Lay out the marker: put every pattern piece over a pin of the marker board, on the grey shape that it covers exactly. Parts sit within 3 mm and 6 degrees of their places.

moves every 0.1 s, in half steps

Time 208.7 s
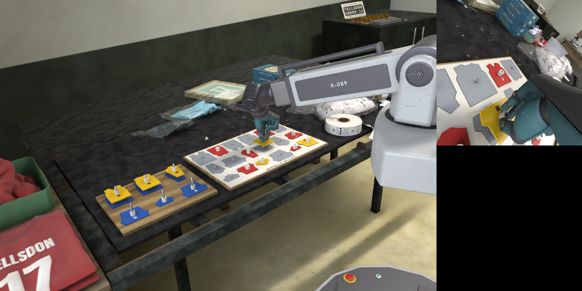C526 R533651570500600500549500587007t515536622i523561623m506556623r492529567l483531559e542594529

R499502502r500500501l501500503
R498508499
R496512498500498500500
R496514498
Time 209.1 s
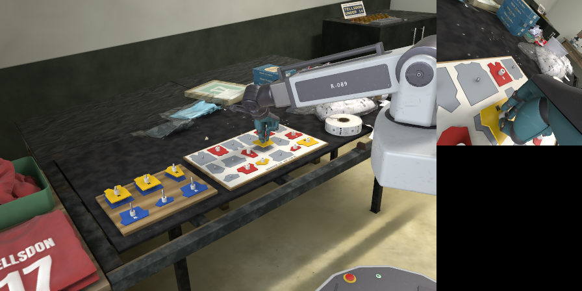C526 R533653570500600500549500587007t516536622i523561623m506556623r492529569l483531561e542595529

R498516499500498500500
R499518502
R499520502t499504499i501500500m500496498
R499518502t500501500i501500500m500499500r500500499l500500501
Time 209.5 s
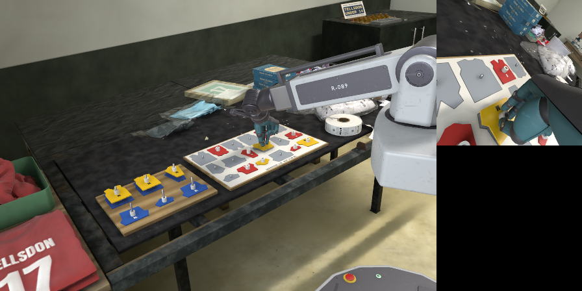C526 R533656570500600500548500588007t516536622i523561623m507556623r492529569l483531561e542599529

R500514500t500499500i500501500m500501500r500500499l500500499
R500508500r500500501l501500500
Rt500499500i499501500m500502500r500500501l501500500
R499506502i499502500r499500500
